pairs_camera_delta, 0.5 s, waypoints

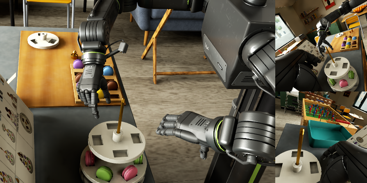R -95 43 977, 23 87 43, -33 48 -81, 44, tips 13 -1 105, 13 75 105, 5 36 63, -9 34 55, -18 33 50. L 100 101 771, -17 54 82, 74 62 -26, 81, tips 13 10 103, 18 -89 104, 3 -90 105, -11 -90 102, -24 -88 86. Base. Camera 804, 14 -81 -57

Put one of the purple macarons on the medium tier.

R: position x=-38 y=-48 z=+131 rotation rx=+3.5 ry=-16.9 rz=-0.4 grip=-18 thumb thumb_x=+0 thumb_y=+12 thumb_z=+0 index index_x=+0 index_y=-7 index_z=+0 middle middle_x=+0 middle_y=+0 middle_z=-1 ring ring_x=+1 ring_y=+0 ring_z=+0 little little_x=+1 little_y=+0 little_z=+0 | L: position x=+0 y=-1 z=+1 rotation rx=-0.1 ry=+0.0 rz=+0.0 | base forward=+0 left=+0 turn_left=+0.0
